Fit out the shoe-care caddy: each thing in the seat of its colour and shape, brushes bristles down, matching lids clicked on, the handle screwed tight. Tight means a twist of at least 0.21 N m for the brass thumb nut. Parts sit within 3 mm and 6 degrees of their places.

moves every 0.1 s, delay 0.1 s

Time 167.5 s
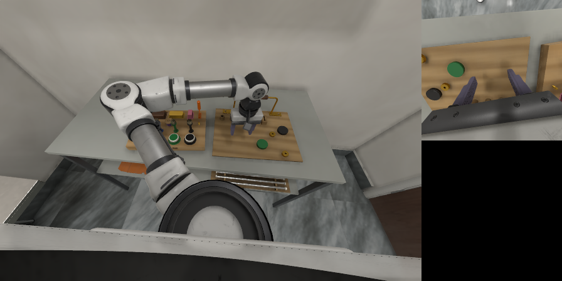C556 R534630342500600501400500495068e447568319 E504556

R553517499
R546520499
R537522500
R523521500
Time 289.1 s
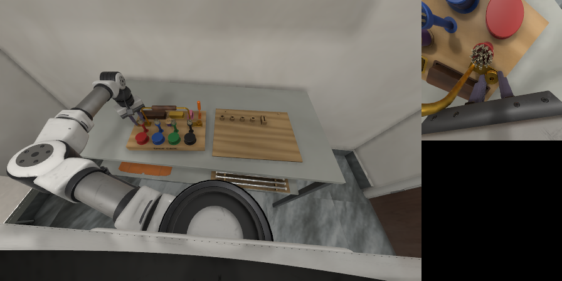C556 R406642367500600501429501430026e415575277 E504556

hold
R500500499500497500510
R500500499500492500508
R500500499500475500500
R500500500500457500500
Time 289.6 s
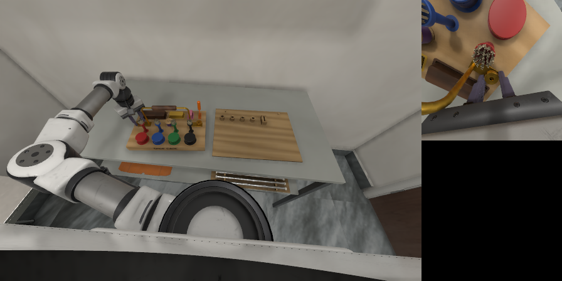C556 R406642367500600501434501425036e415575277 E504556

R500500500499447500500
R500500500499445500500
R500499500500445500500
R500499500500445500500
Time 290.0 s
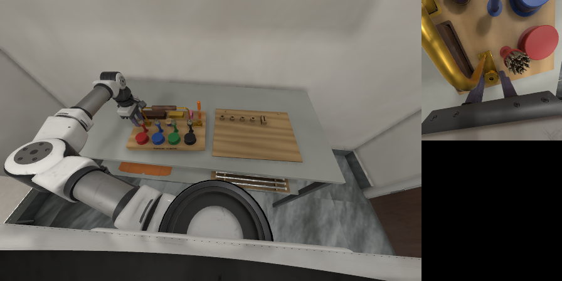C556 R406642367500600500501500400034e415574277 E504556

R500500500500445499500
R500501500500449499487
R500500500500469500500
R500500499500493500500
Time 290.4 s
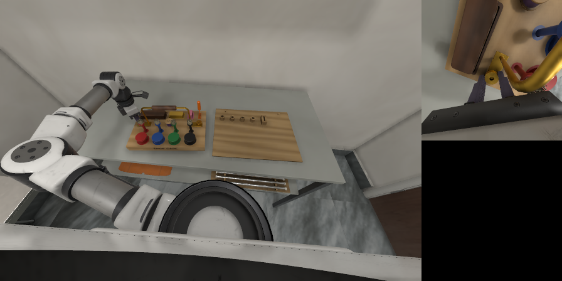C556 R406642367501600501567501425028e415572277 E504556

R500500499500522500500
R500500499500542500500
R500500499500553501500
R500500499500556501500
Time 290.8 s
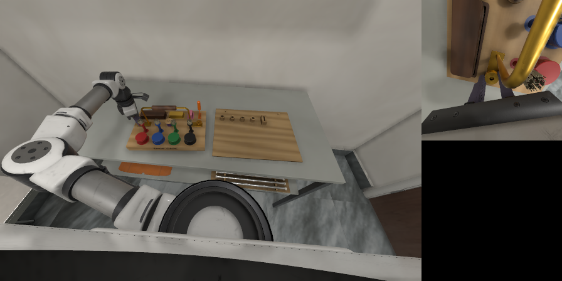C556 R406642367501600501538501407028e415573277 E504556

R500500499500556500500
R500500499500556500500
R500500499501556500500
R500500499501553500510
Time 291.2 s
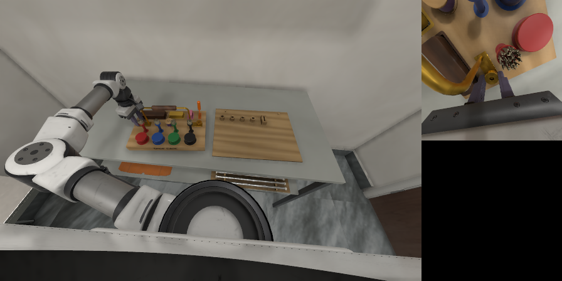C556 R406642367500600501463501407028e415574277 E504556

R500500499500533500507
R500500499500508500500
R500500499500479500500
R500500500500459500500
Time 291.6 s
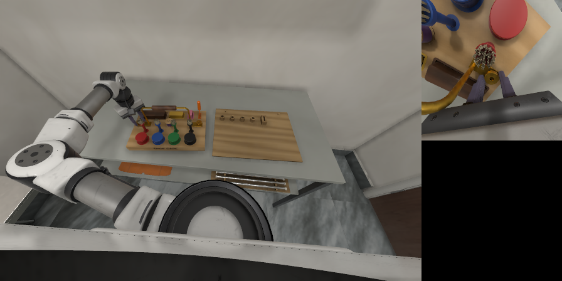C556 R406642367500600501435501424035e415575277 E504556

R500500501499448499500
R500500500499446499500
R500500500499445500500
R500500500500445500500
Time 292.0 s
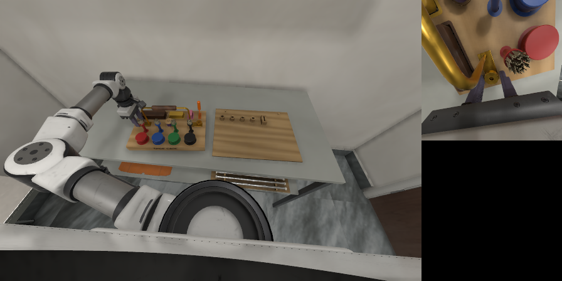C556 R406642367501600501500501400035e415574277 E504556

R500500500500445500500
R500500500500449500486
R500500500500468500500
R500500500500493500500
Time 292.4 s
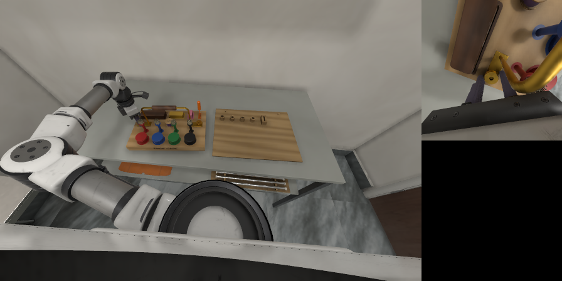C556 R406642367500600501567501425034e415572277 E504556

R500500499500522500500
R500500499500542500500
R500500499500553500500
R500500499500556500504
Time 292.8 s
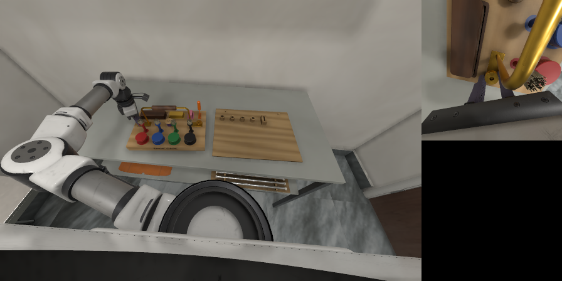C556 R406642367500600501538501407028e415572277 E504556

R500500499500556500500
R500500499501555500500
R500500499501555500500
R500500499501552500510
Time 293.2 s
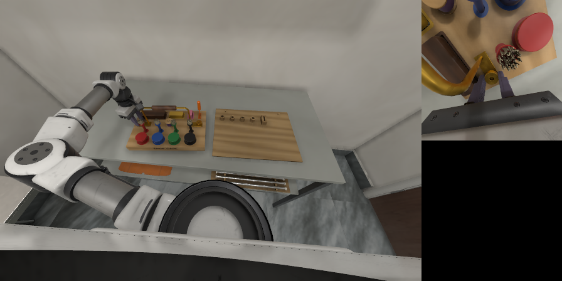C556 R406642367501600501463501407028e415574277 E504556

R500500499500533500507
R500500500500508500500
R500500501500479500500
R500500501500458500500
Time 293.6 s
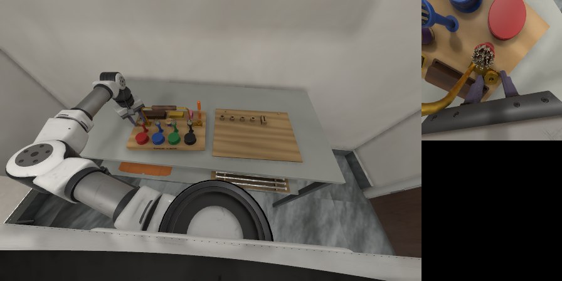C556 R406642367501600501434501425037e415575277 E504556

R500500500499447500500
R500500500499445500500
R500500500500445500500
R500500500500445500500
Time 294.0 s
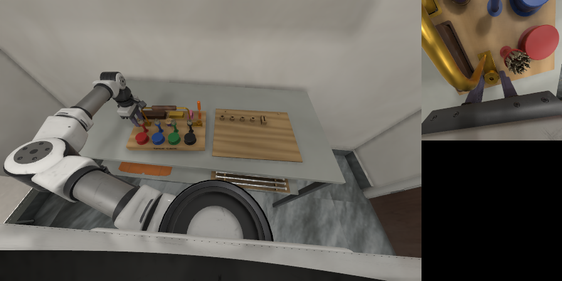C556 R406642367500600501500501400035e415573277 E504556

R500500500500445500500
R500500500500449499486
R500500500500468500500
R500499500500493500500
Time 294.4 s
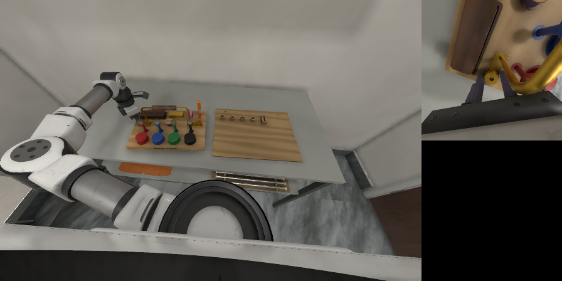C556 R406642367501600501567501425035e415572277 E504556

R501499500500522500500
R500500500500542500500
R500500499500553500500
R500500500500555500500
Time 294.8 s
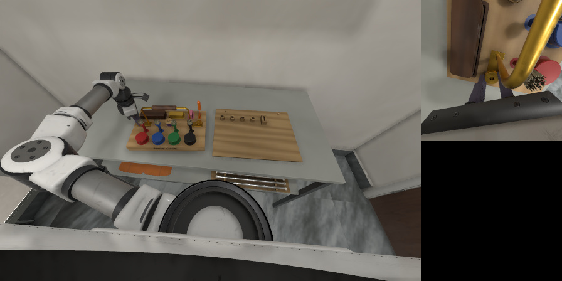C556 R406642367500600501537501407026e415572277 E504556

R500500500500555500500
R501500499501555500500
R501500499501555500500
R501500499501551500500
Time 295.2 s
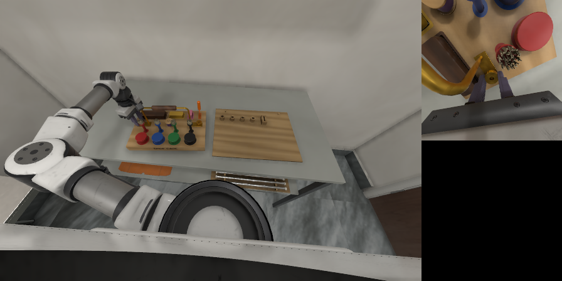C556 R406642367500600501462501407026e415574277 E504556

R500500499500534500500
hold
hold
hold
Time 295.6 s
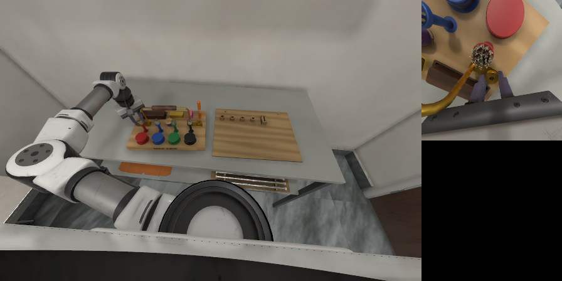C556 R406642367500600501429501429026e415575277 E504556

R501500499500498500510
R500500499500493500508
R500500499499475499500
R500500499499457499500
R500500500499447500500
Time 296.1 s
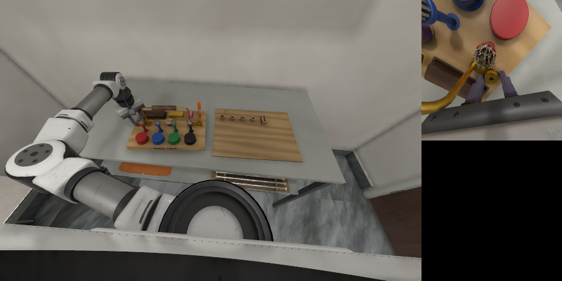C556 R406642367500600501439501420036e415574277 E504556

R500500500500445500500
R500500500500445500500
R500500500500445500500
R501500501499445500500
